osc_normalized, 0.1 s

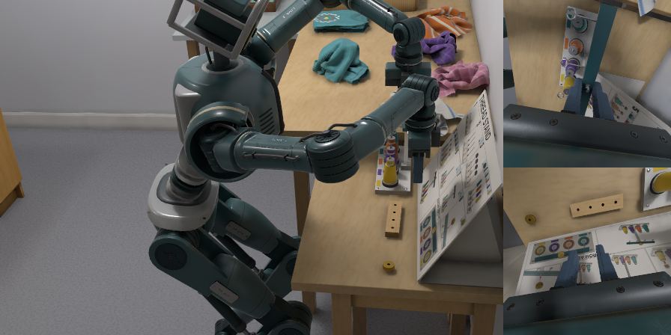R 477 -181 164, 0 0 -100, 11 99 0, 29. L 481 87 194, 0 0 -100, 99 -12 0, 17. Base. Camera 290 -1539 1021, -12 85 -52, 99 8 -9

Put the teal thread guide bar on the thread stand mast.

[0.000, 0.000, 0.000, 0.000, 0.000, 0.000, 0.48, 0.000, 0.000, 0.000, 0.000, 0.000, 0.000, 0.82, 0.000, 0.000, 0.000]
